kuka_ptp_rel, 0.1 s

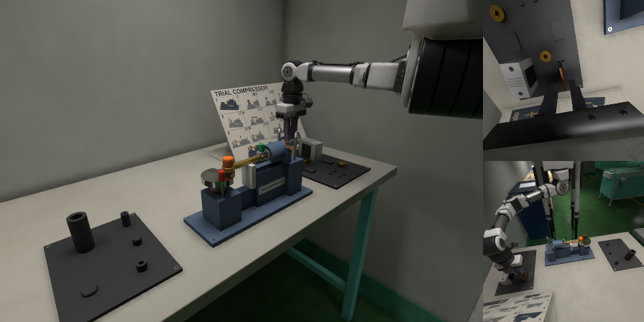R joints 68 84 -87 81 83 -92 8, 766 -273 101, -1 0 -100, -7 100 0, 24. Torso joints 686. Base. Camera 123 402 382, 75 -54 -38, -59 -81 -2

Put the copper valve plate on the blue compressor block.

; hold
